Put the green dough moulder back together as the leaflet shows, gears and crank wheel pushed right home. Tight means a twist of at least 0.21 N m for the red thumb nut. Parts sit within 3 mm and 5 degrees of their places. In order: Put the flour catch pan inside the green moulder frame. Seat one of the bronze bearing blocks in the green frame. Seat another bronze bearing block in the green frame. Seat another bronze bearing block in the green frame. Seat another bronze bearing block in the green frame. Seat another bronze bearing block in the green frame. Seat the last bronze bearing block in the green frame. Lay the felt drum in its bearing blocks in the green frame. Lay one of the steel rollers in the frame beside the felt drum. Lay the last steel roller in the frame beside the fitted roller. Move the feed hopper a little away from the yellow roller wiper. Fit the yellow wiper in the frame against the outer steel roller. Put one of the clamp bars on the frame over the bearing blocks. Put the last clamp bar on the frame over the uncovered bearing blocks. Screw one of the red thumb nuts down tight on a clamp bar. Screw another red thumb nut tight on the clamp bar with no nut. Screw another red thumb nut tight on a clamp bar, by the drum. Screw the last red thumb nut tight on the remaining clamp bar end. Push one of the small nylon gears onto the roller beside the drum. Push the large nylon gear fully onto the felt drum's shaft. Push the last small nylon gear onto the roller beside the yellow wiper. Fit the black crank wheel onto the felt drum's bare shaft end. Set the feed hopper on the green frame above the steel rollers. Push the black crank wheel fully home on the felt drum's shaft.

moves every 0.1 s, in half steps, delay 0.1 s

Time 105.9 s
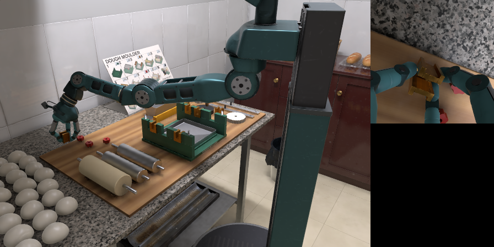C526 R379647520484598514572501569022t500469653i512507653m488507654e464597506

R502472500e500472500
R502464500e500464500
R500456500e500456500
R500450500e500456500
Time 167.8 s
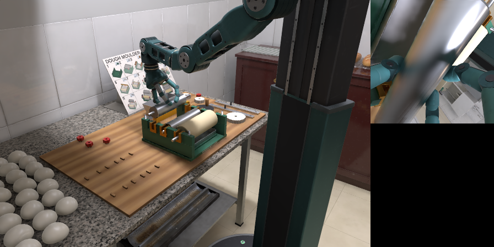C526 R485621539553575459560433456044t500452653i519511648m481511648e506565502

hold
hold
hold
hold
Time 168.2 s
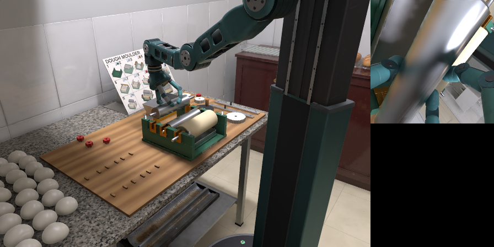C526 R486622539552574457558433454043t500452653i518511648m481511648e507564504

hold
R502494500502500500500
R506494497
R507494493502498500500
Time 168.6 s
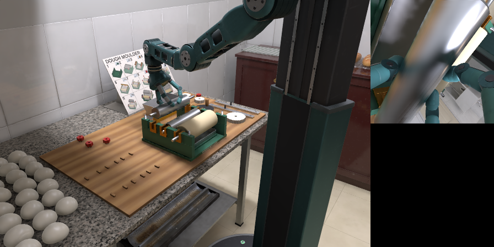C526 R487622539552574458557433453043t500452653i518511648m481511648e508564503

R507496493
R505498495502498500500
R504502497
R502504498
